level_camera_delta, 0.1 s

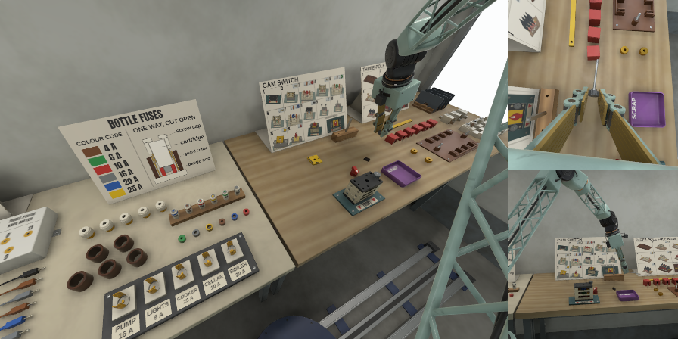R 582 484 713, 31 95 11, 35 0 -94, 24. Base. Camera 602, 0 72 69, 100 0 0

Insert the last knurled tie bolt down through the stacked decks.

R475479462492499520492 B500500500
